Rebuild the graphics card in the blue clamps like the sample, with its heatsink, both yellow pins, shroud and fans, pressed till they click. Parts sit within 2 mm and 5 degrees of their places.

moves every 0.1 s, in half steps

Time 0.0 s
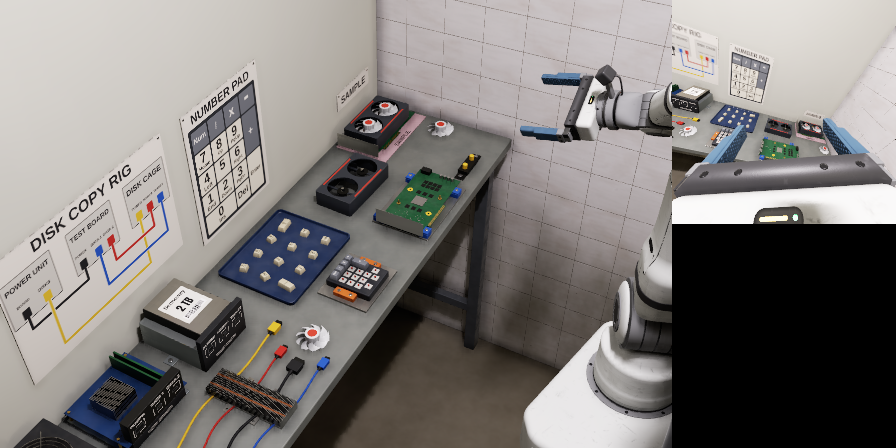C541 R579727586419524554543461581110e612663478

hold
B500500495
B500500481
B500500460
R503500500 B500500441
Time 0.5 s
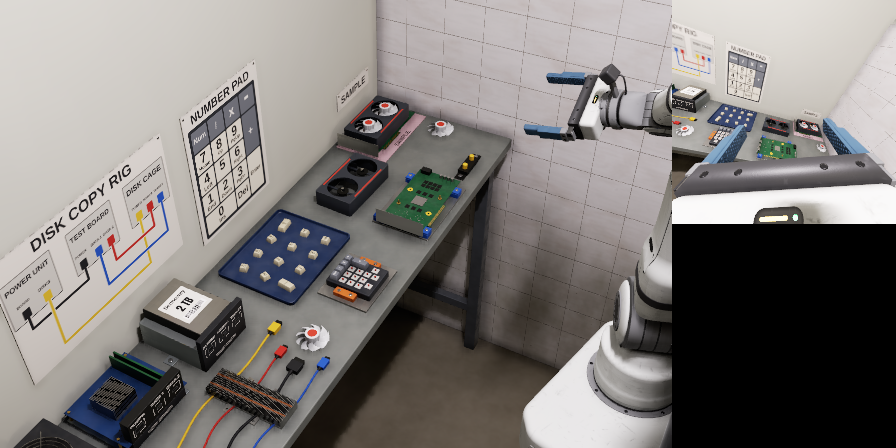C541 R583727588421524557546461580110e613663479

B500500426
R502500501 B500500417
R502500501 B500500417
B500501424
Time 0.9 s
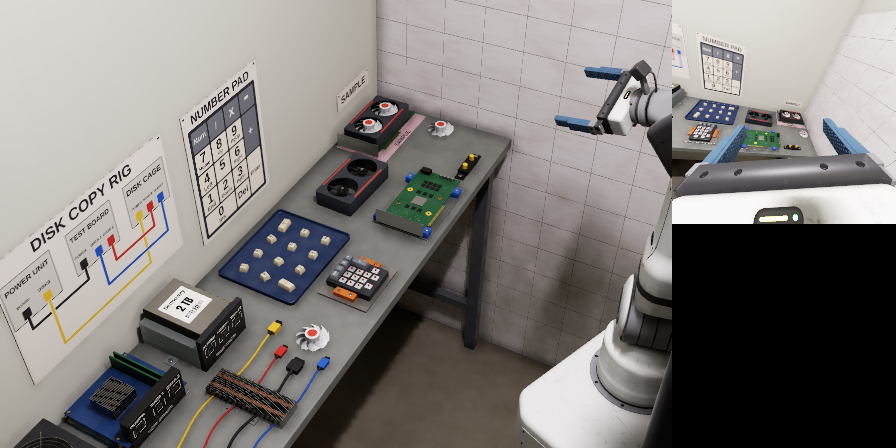C541 R601727593431524568557461572110e614663481

B500500439
hold
R497500501 B505500477
B514500491
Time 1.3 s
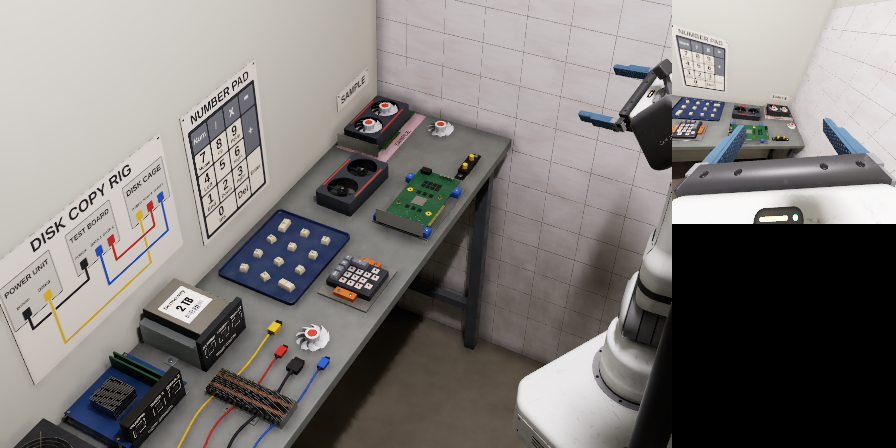C541 R612727595437524574564461567110e614663482

R494502503 B523500500
B531501507
B539501514
B545502521
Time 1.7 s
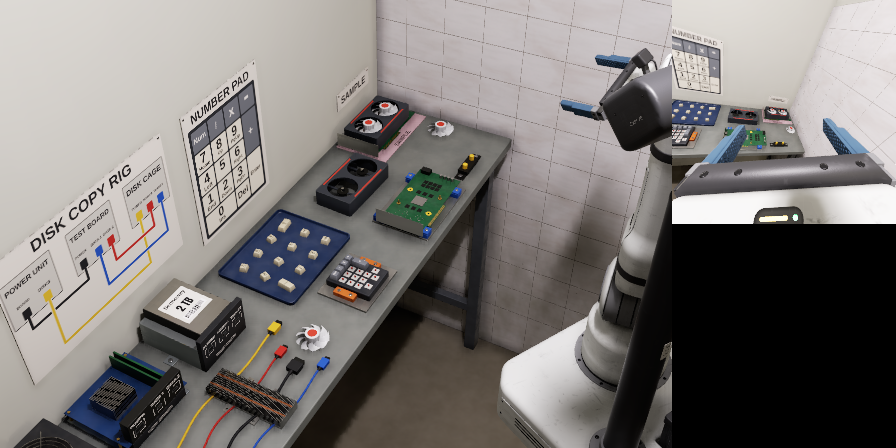C541 R603727606436524573563461567110e607663493

B549502526
B551502528
B550502528
B548502526
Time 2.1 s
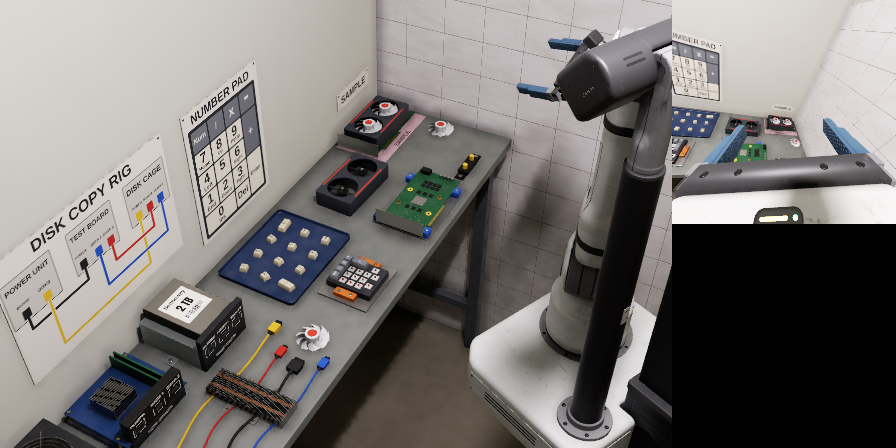C541 R586727621433524570559461570110e595663510

B544502523
B538502519
B529503515
B519503509
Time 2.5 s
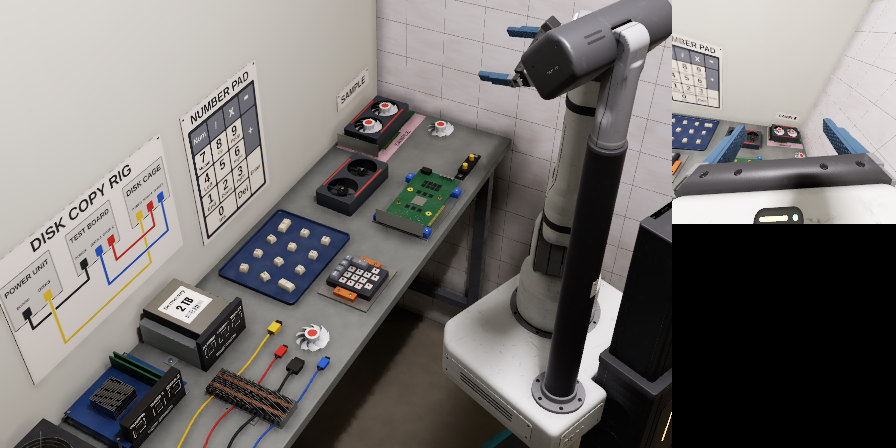C541 R567728635428524565554461574110e585663523

B510503501
hold
hold
hold
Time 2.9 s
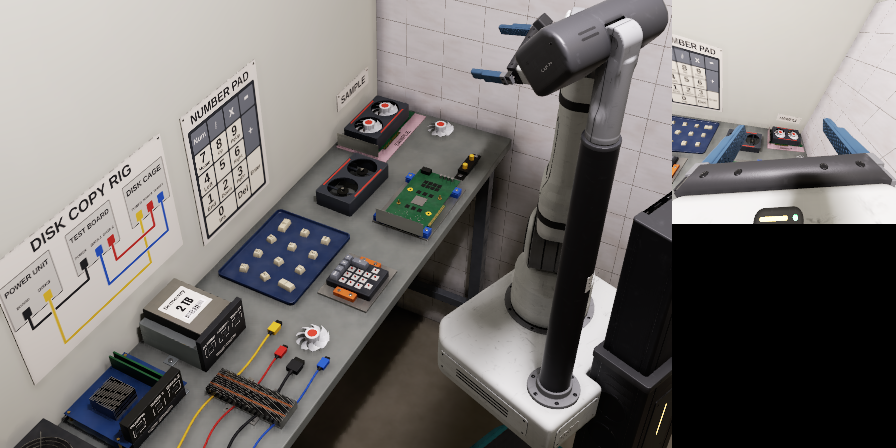C541 R565727637428524565554461575110e583663525

hold
R482508497498494496500 B500500500
R464518491495486494500
R442530488491478489500
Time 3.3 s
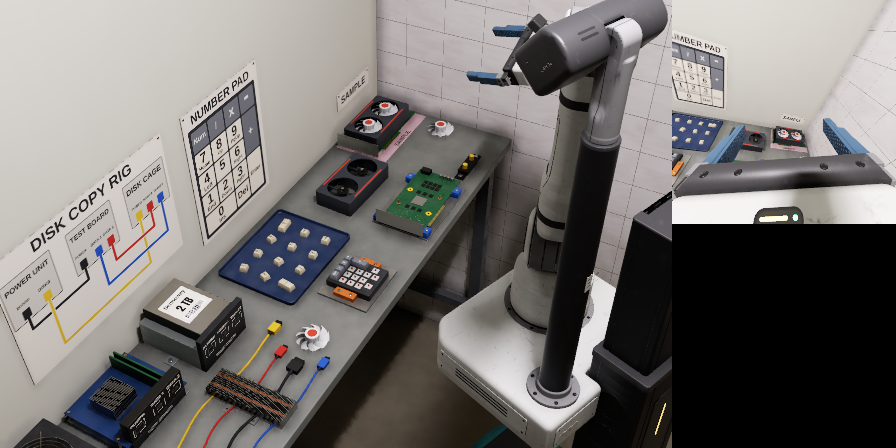C541 R561729636425527561549461578110e584663526

R431538482489472485496
R426542476490468483500
R426542473491466481495
R426542469491466481500
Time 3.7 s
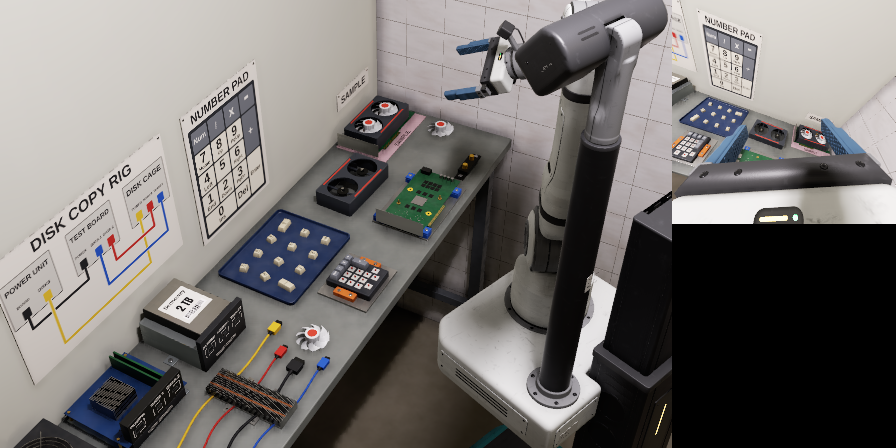C541 R545738632418540540525463589105e585663532

R431542465492468480500
R434542465494468478500
R435542463495468479497
R439542461497466480500
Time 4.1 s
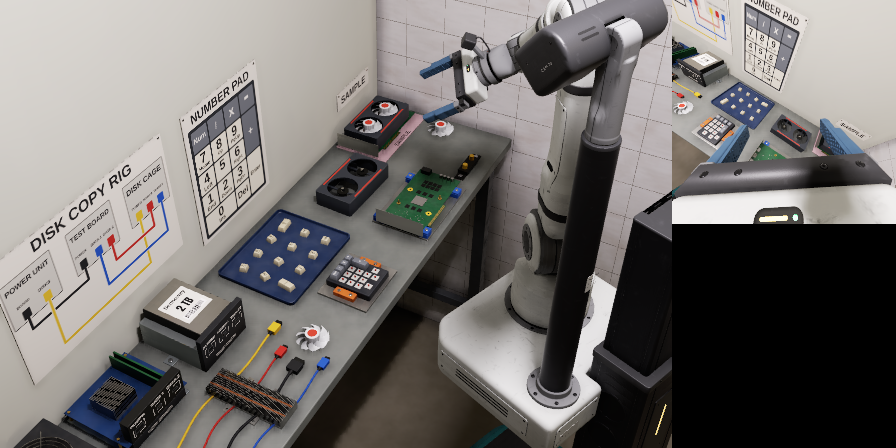C541 R532746625418553521501465594102e585663537

R443540459497466480500
R444540457498468479500
R447538457501468478497
R450538456502468480500
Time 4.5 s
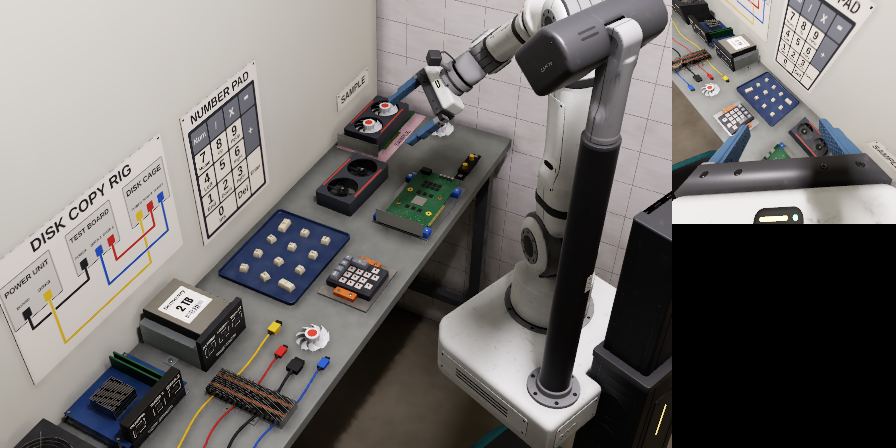C541 R518756615426568498469469590099e582664543

R452536458504468481500
R453536456504468481500
R456536456507468480497
R456534458508466481500
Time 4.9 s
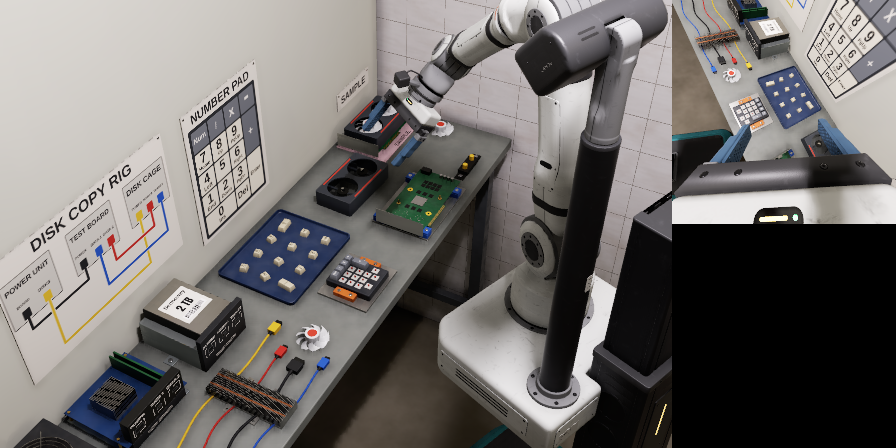C541 R508765606440578485445473579096e577665548

R457532457508466481500
R459532458510468483500
R459530458512468484497
R460530456512468484500
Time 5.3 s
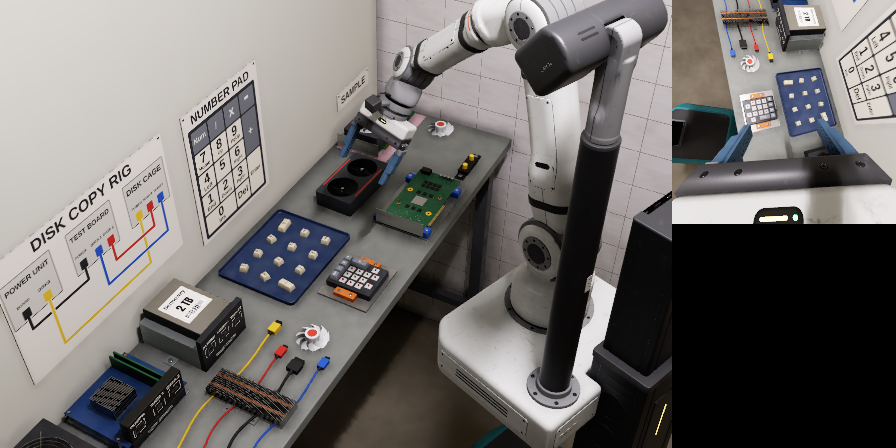C541 R498772597456587478424476560093e570666551

R459530458512468487500
R460528456514466488500
R460526456514466488497
R458526455515468489500
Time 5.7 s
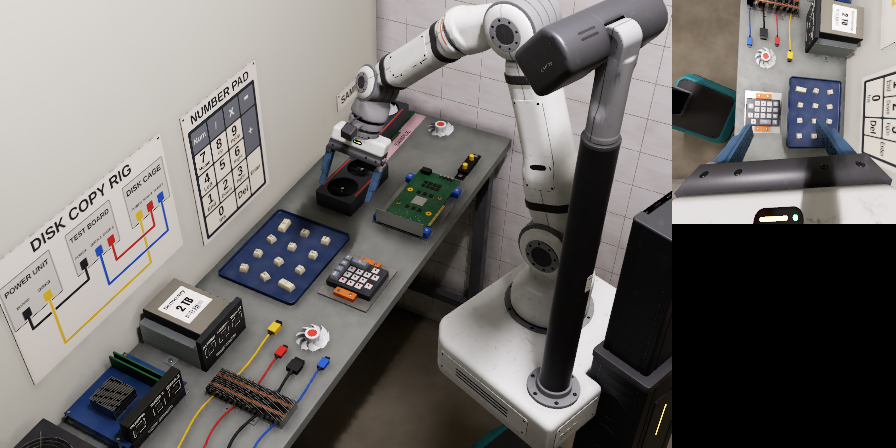C541 R489778588471593478409480537090e562668552

R457526454517468490500
R457524454516466492500
R456522451517466493497
R456522448517466493500
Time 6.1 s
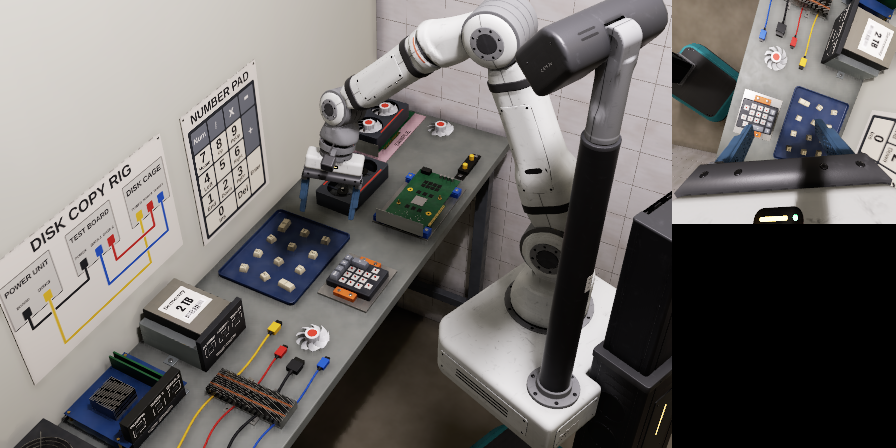C541 R481783579482597483402484514087e553670550

R455520446518466496500
R455520446517466497500
R454518444517468497497
R455518440517466500500
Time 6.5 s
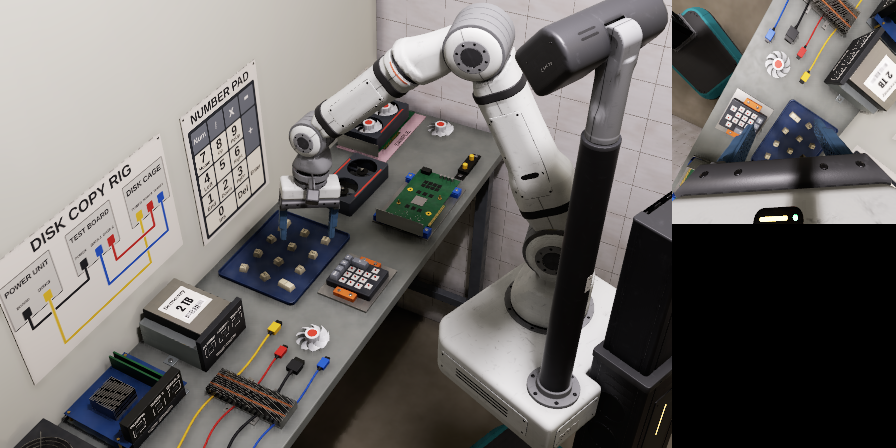C541 R469788566489599494402488484084e545673545

R455516436517466500500
R456516431516466502500
R456514428516466502497
R458514425516466502500
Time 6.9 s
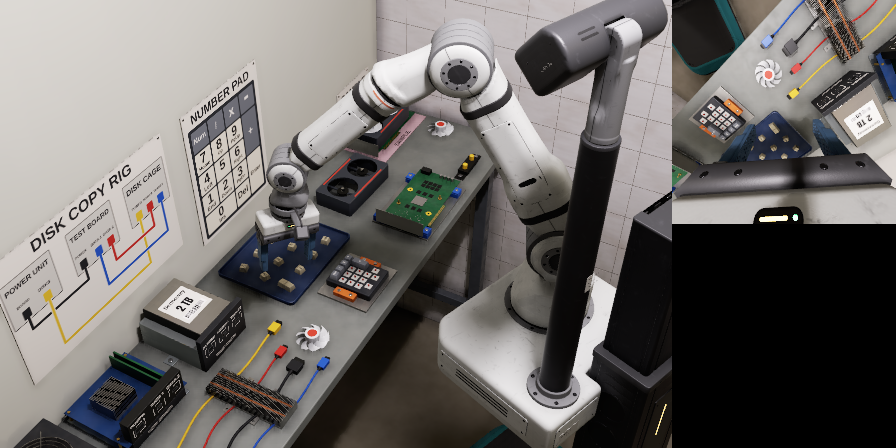C541 R460791553489599503408491461081e537675538

R459514421516464505500
R459514416515464506500
R462512413513466507497
R465512408513466507500
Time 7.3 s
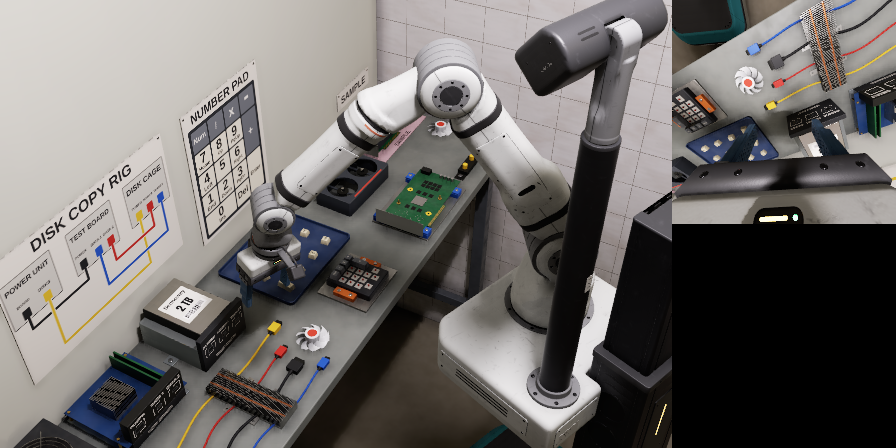C541 R450794533484598513424496435078e532678529

R469512406513464507500
R473512404511466508500
R477510409510468507500
R486508428508474506500
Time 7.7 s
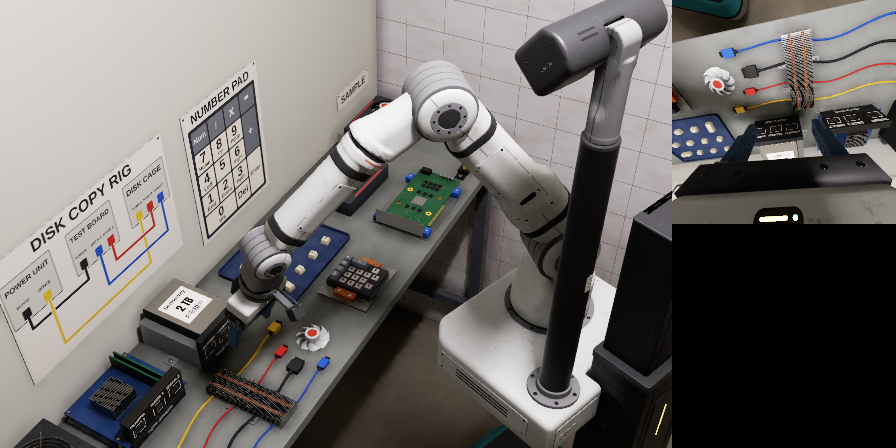C541 R444797513475595516443499418078e528682519

R491506451504484505497
R496500475500492503497
R499500492500496500497
R500500500500500500500
